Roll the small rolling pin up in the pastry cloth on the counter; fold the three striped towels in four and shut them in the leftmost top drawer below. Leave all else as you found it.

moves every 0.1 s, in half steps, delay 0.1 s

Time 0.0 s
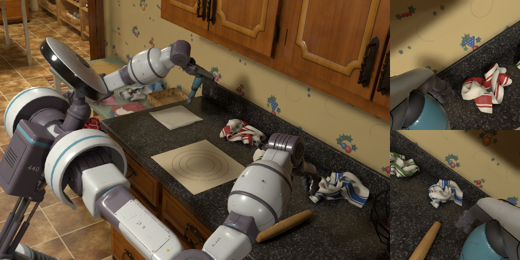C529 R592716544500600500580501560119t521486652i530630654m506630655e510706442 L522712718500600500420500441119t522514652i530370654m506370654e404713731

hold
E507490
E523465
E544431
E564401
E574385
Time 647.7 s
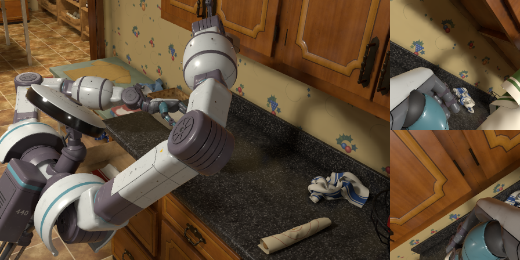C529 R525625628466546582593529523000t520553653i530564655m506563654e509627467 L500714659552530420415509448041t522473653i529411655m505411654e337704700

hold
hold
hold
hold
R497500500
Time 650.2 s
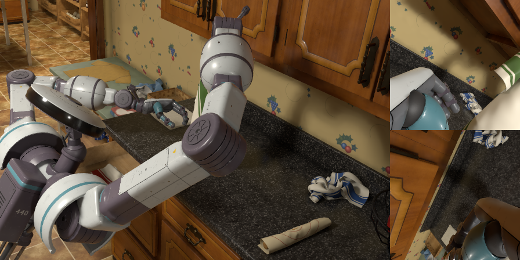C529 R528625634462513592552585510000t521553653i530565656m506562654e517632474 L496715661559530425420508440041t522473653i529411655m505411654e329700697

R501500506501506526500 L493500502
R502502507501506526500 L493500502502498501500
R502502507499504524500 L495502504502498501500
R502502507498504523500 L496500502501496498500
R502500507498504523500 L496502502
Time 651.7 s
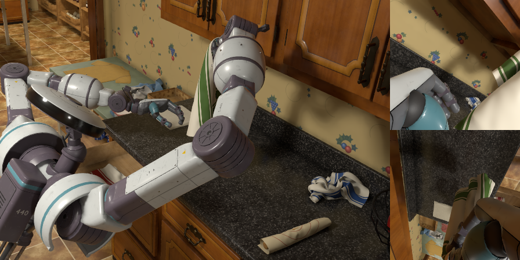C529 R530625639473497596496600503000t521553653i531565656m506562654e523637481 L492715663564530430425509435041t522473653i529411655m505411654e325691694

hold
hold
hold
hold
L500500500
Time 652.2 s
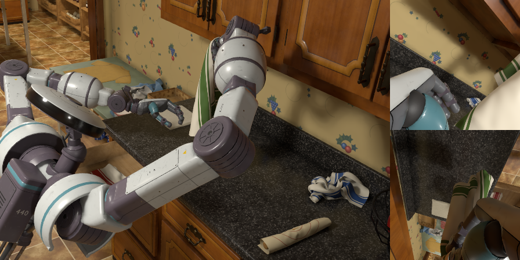C529 R530625639474495596492600503000t521553653i531565656m506562654e524637481 L492715663565530430425509434041t522473653i529411655m505411654e325689694

hold
hold
hold
hold
hold
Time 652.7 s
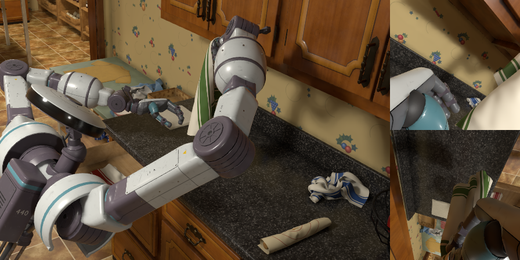C529 R530625639474495596492600503000t521553653i531565656m506562654e524637481 L492715663565530430425509434041t522473653i529411655m505411654e325689694

hold
hold
hold
hold
hold
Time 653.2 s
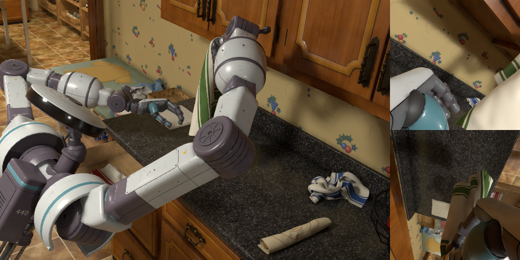C529 R530625639474495596492600503000t521553653i531565656m506562654e524637481 L492715663565530430425509434041t522473653i529411655m505411654e325689694

hold
hold
hold
hold
hold
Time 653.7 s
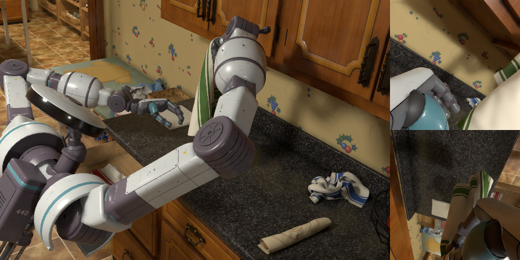C529 R530625639474495596492600503000t521553653i531565656m506562654e524637481 L492715663565530430425509434041t522473653i529411655m505411654e325689694

hold
hold
hold
hold
hold
hold
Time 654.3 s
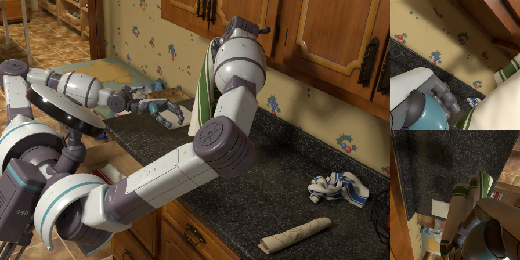C529 R530625639474495596492600503000t521553653i531565656m506562654e524637481 L492715663565530430425509434041t522473653i529411655m505411654e325689694

hold
hold
hold
hold
hold
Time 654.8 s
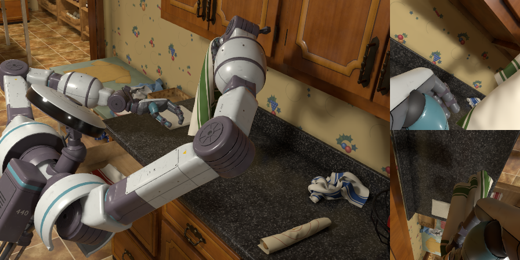C529 R530625639474495596492600503000t521553653i531565656m506562654e524637481 L492715663565530430425509434041t522473653i529411655m505411654e325689694

hold
hold
hold
hold
hold
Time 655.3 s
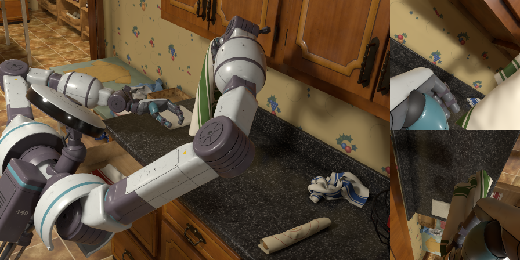C529 R530625639474495596492600503000t521553653i531565656m506562654e524637481 L492715663565530430425509434041t522473653i529411655m505411654e325689694

hold
hold
hold
hold
hold
hold
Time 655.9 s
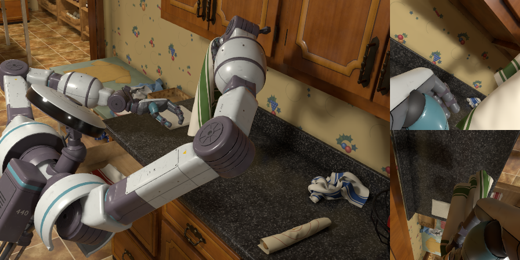C529 R530625639474495596492600503000t521553653i531565656m506562654e524637481 L492715663565530430425509434041t522473653i529411655m505411654e325689694

hold
hold
hold
hold
hold
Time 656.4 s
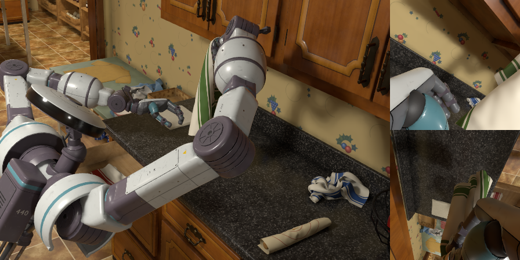C529 R530625639474495596492600503000t521553653i531565656m506562654e524637481 L492715663565530430425509434041t522473653i529411655m505411654e325689694

hold
R498498499499498494500 L503500500500502500500
R500498497500496487500 L500500503t500499500i500501500m501501500
R498496499500496483500 L500502507500504500500
R498496499501496481500 L498498506502504501500m500501500
R498496499501496481500e500500500 L498500506502506501500
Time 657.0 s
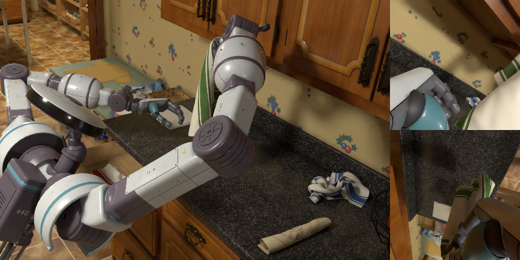C529 R530625639472497596498600502000t521553653i531565656m506562654e523637481 L492715664564530430424509435040t522472653i529412655m506412654e325695695

R501498496501494481500 L499496504
R501498496501494478500 L501502506500506500500
R498496496501494478500 L502498504500506500500
R497494498501496478500 L501500506500506500500
R497494498499496477500 L501498506500504500500i500501500
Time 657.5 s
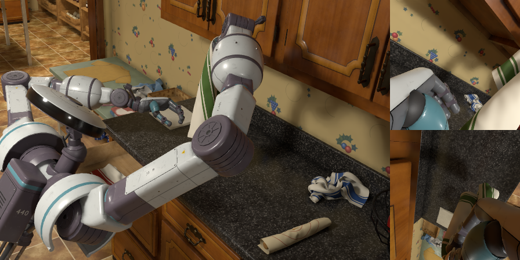C529 R529624638467502594518598504000t521553653i531565656m506562654e523636481 L492715665560532426421509439039t522472653i529412655m506412654e325702696

R498494496501494476500 L500500507500506500500t500498500i500502500
R498496496501494476500 L501500506500506500500t499500500i500501500
R498496496502494474500 L501500506502506501500t500497500i500502500m500501500
R497496498502494474500 L501498506502506501500t499500500i501500500
R498494496502494474500 L501498506502506501500t500500501
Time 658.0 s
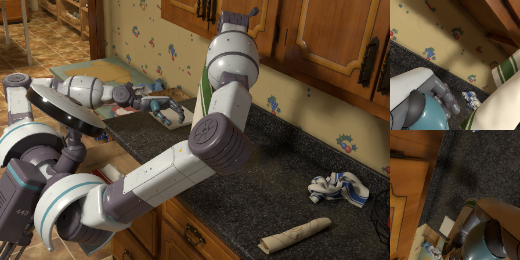C529 R528623637463509592538592506000t520553653i531565656m506563654e521634480 L492715667556532424418509444037t521471653i529414655m506412654e326704697

R498494496500492473500 L501500506500506500500t500501500
R498494496500492473500 L501500506500506500500
R498494496500492473500 L501498506500508500500
R498494496499492472500 L501498506502508501500i499500500
R496494495497492470500 L501498506503506500500
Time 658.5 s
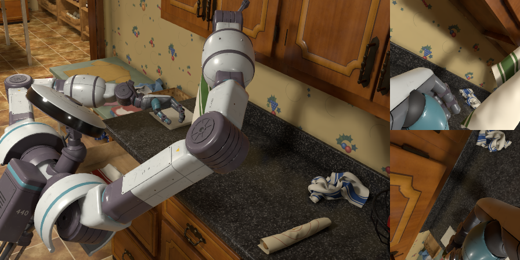C529 R528622636460518590559580510000t520553653i531564655m506563654e519633478 L492714668551533421415509448037t521471653i530414655m506413654e328705697

R495494496497492470500 L502500507502506501500
R495492496497492470500 L502500507500508500500
R497492498497492470500 L502498507502508501500
R498494496498492469500 L501500508502506501500
R498494496498490469500 L501498506502508501500
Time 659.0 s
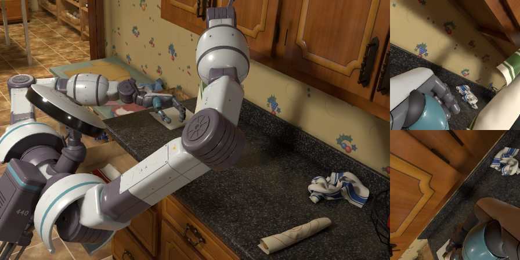C529 R527621635460531586577563513000t519553653i531564655m506563654e517630478 L492714670546535418412509454037t521471653i529414655m506413654e330706698

R496492495498490469500e498500496 L501498506502508501500
R495492496498490469500e498498496 L504498505500508500500
R495494496497492468500e495496494 L504500505500508500500
R495494496498492466500 L502500507502508501500
R494494495495490466500 L501498506502508501500
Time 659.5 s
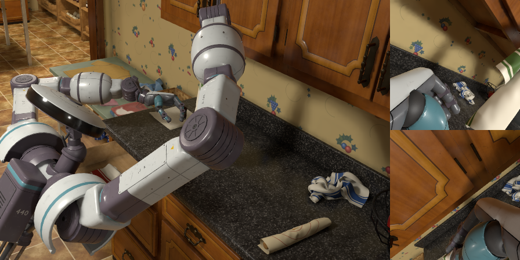C529 R526620633463544582590539520000t519554653i531564655m506563654e515629477 L493714671540536416409509461037t521471653i529414655m506413654e333706699

R494492495495490466500 L502498504502508501500
R494492495494490468500 L505500504502508501500
R495494496494492468500 L505500504502508501500
R495494496493492465500 L504498505502508501500
R494492495493490465500 L501498506502508501500
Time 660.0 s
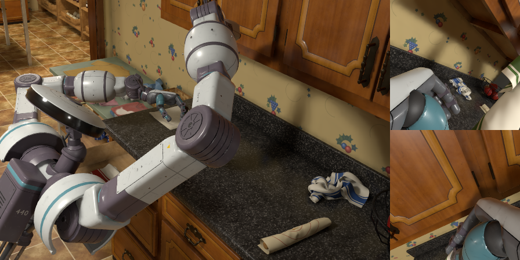C529 R525619632471558576596512526000t518554653i531563655m506564654e513627476 L493714672534537414406509467037t521471653i529414655m506413654e337705700

R494492495493490465500 L502498504502508501500
R494494495492490467500 L505500504502508501500
R494494495492492467500 L505500504502508501500
R494494495493492465500 L504500505503508500500
R492494497493490465500 L503498502503508500500e518504503
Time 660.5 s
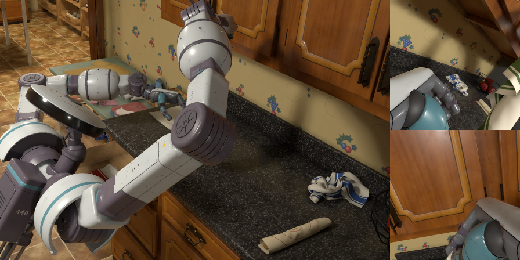C529 R524617631485570570593485535000t518554653i530563655m506564654e510625474 L494713673527539412404508474037t521471653i529414655m506413654e341705701

R494496498495492476500 L503498502500506500500
R498498499
hold
hold
hold
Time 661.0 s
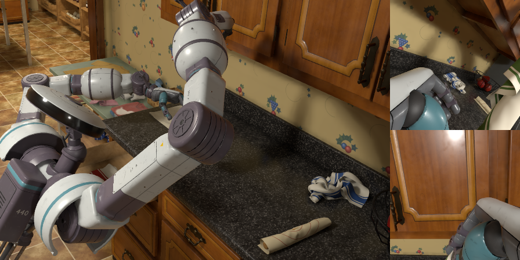C529 R524617630493574567587471540000t518554653i530563655m506564654e509624473 L494713674523539411403509478037t521471653i529414655m506413654e344706702

R498498499500500497500
R497498498496498485500 L502500501502504501500
R494496498493494472500 L504500501502506501500
R492494497489492467500 L504498501502508501500
R492496497489494467500e494496498 L504498501502508501500
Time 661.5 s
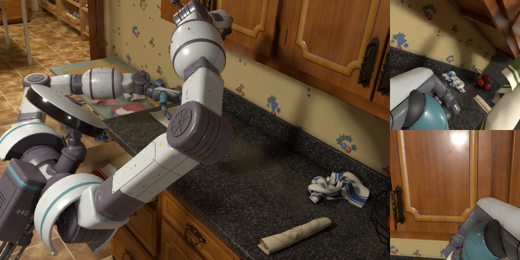C529 R523616630499575566583464542000t518554653i530563655m506564654e508624473 L494713674521540411402508480037t521471653i529414655m506413654e345705702

R492496497491494466500 L506498502502508501500
R492496497491492466500 L506500502502508501500
R494494495489492464500 L506500502502508501500
R492496494489492464500 L506500499502508501500
R491498496491494466500 L506498502502508501500
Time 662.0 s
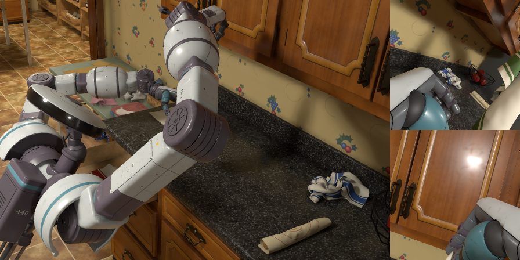C529 R523615628519578559566445551000t517554653i530562655m506564654e506622472 L495713674514542410401508488037t521471653i529414655m506413654e350705703

R492498497491494468500 L504498501502508501500
R494498495490492470500 L506500502500508500500
R494496495491488471500 L507500500500508500500
R496494492493480480500 L508500499502510501500
R499496492494472488500 L510496500503512502500
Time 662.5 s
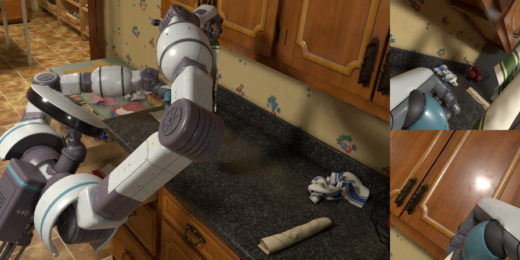C529 R521615627536576555547435559000t517554653i530562655m506565654e503621470 L496713674509542410400507494037t521471653i529414655m506413654e355704704

R501494488495468494500 L511498498503512502500
R503496490496466495500 L512498497502512501500
R500494490495466496500 L512500497502512501500
R499494492495466496500 L512498497502512501500
R498492493496466495500 L511498496502510501500
